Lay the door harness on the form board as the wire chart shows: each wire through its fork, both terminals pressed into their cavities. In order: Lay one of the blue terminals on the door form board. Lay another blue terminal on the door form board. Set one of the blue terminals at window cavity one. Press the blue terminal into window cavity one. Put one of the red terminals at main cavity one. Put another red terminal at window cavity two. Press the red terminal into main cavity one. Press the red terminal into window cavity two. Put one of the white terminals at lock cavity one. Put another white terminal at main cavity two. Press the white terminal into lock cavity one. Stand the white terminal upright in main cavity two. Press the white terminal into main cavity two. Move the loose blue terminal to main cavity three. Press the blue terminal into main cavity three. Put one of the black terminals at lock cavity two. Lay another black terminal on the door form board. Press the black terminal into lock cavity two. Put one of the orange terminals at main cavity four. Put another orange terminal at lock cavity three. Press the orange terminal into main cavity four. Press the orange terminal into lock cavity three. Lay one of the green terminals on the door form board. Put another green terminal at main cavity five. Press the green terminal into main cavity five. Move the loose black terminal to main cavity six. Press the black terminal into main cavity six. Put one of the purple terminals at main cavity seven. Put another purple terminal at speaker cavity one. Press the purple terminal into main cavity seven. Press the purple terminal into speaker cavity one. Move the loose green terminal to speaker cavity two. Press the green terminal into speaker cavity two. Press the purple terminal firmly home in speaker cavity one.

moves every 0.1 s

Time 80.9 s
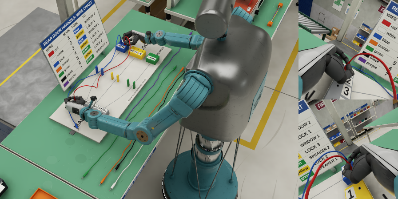C550 R459846646414534461458498591000t519538604i520554606m507544568e571812610 L404846545490534594599502510000t519461604i520446606m507457567e495814472

Ri503483489m500500497 Li503517489m500500497
hold
Rm500500497
Lt501488494i503513492m500499499
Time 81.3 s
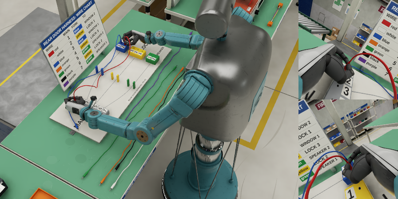C550 R459846646414534461458498591000t519538604i519554607m507544564e571812610 L404845545490534594599502510000t519462604i519446607m507457564e495814472

L500504500t500496498i501505498m500499500
Rm500501499 L500501499t500501500i501500500m500500501
L500499499t500501500i500499500
L499497500t500501500i500498499
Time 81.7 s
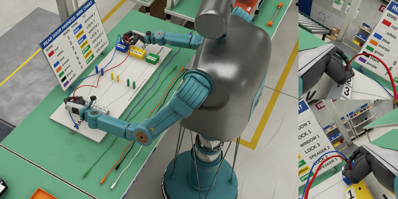C550 R459846646414534461458498591000t519538604i519554607m507545563e571812610 L404845544490534593599501510000t519464605i519444608m507456565e495814470

L499496500t500502501
L499496500t500503500i500498499
hold
Lt500501500i499497501m500501504
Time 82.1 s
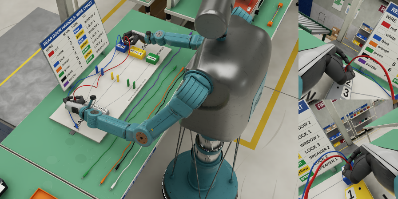C550 R459846646414534461458498591000t519538604i519554607m507545563e571812610 L404844544490534593599501510003t518466605i519442606m507456565e495814469

Lt500501501i499497501m500500506
Lt499501501m500500506
Lt499501501m500500505
hold
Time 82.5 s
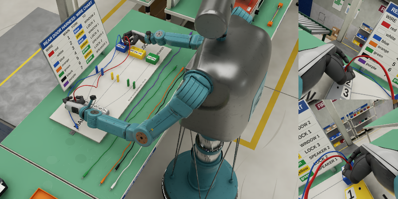C550 R459846646414534461458498591000t519538604i519554607m507545563e571812610 L404844544490534593599501510005t518467606i518439607m507457572e495814469

hold
Rt501516492i504483488 L499501502m500499501
hold
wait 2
R501506499t500508496i502491495
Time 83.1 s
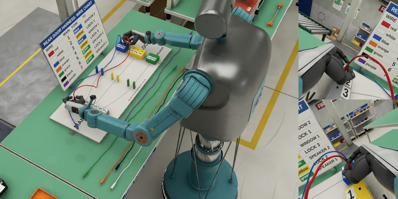C550 R459846646414534461458498591000t519538605i519554606m507545563e571812610 L404844544490534593599501510005t518467606i518439607m507456574e495814469

R501504499t500500499i500499500
R500503499t500499500i500501500
R501500499t500499500i500502500 L499500499t500501500i500499500
R506496501502499497500t500499500i500502500e513497512 L501497492496501501500
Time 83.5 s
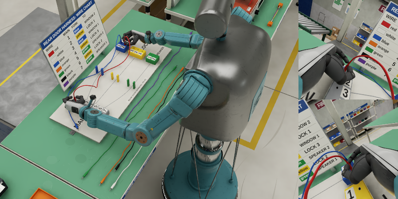C550 R459846646415535461458499591000t519536605i519556607m507545563e572812611 L404844544490534593599501510005t518468606i518439607m507456574e495814469

R512493502506497494500t500497501i500502500e520497514 L503493486491503502500e497497475
R518491502508497492500t500496500i500503499e522502506 L505491482489503503500e499497473
R525490499510497491500t499498500i499504500m500499503e526508496 L508492473487504503500e505500472
R532491496512497490500t499500501i499504501m500499507e531511492 L512493464484505503500e510501467
